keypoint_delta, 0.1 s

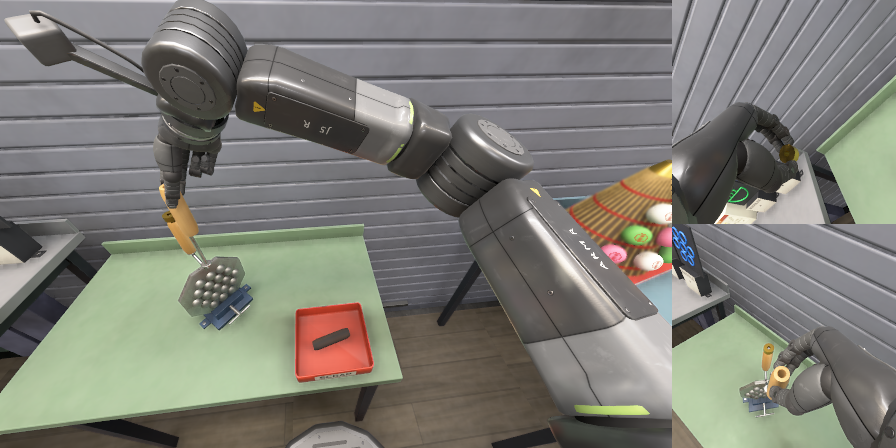R -251 204 300, -37 91 -20, -44 2 90, 19, tips 15 29 124, 24 63 126, 6 63 125, -10 43 56, -22 42 51. L -558 196 242, -29 91 29, 1 30 -95, 17, tips 15 -31 123, 23 -63 125, 7 -62 125, -10 -43 56, -22 -42 50. Base. Camera 627, 0 66 75, 100 -1 0

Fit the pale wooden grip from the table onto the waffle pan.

R473504525494501512507501485t502517495i499490497m500494498r500501500l501500500 L500500500500496515500505486t502484494i499509497m500507497r500500500l500500500 B500500500
